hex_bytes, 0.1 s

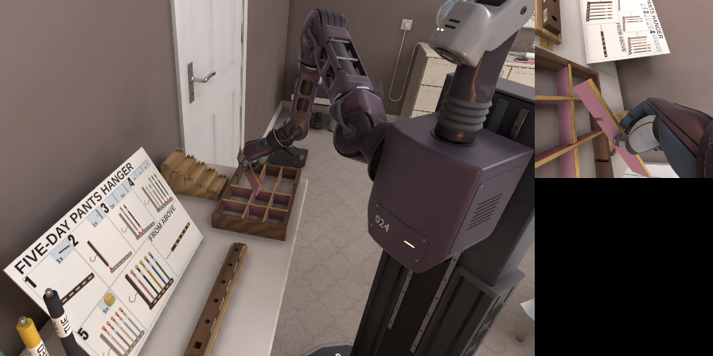R -20 580 951, -24 90 37, -93 -10 -37, 0, tips 13 33 104, 18 47 104, 4 46 102, -8 33 56, -18 33 50. Base. Camera 1467, 3 54 84, 100 -6 0

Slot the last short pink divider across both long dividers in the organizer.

80B7757F67B37F36DEFF1800800800800800800800800800800800800800800800800800800
